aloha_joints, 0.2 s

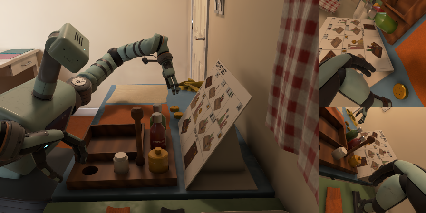R joints 137 142 -80 126 159 -75 -21, 417 -355 172, 38 14 -91, 52 79 34, 40, tips 13 13 104, 18 66 105, 4 65 105. L joints 99 104 -49 108 144 -80 -11, 550 300 126, 18 8 -98, -43 90 -1, 59, tips 13 -3 105, 18 -75 105, 4 -75 105. Torso joints 45. Base. Camera 671 -783 482, -15 92 -37, 99 15 -2
[1.723, 1.815, -0.856, 1.893, 2.511, -1.397, -0.191, 0.73, 0.013, -0.003, 0.105, 0.018, -0.075, 0.105, 0.004, -0.075, 0.105, 2.389, 2.482, -1.402, 2.202, 2.782, -1.302, -0.369, 0.50, 0.013, 0.013, 0.104, 0.018, 0.066, 0.105, 0.004, 0.065, 0.105, 0.045, 0.000, 0.000, 0.000]

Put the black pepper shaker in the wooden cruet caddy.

[1.716, 1.758, -0.864, 1.728, 2.496, -1.457, -0.240, 0.74, 0.013, -0.003, 0.105, 0.018, -0.075, 0.105, 0.004, -0.075, 0.105, 2.389, 2.481, -1.401, 2.202, 2.782, -1.303, -0.369, 0.49, 0.013, 0.013, 0.104, 0.018, 0.066, 0.105, 0.004, 0.066, 0.105, 0.045, 0.000, 0.000, 0.000]
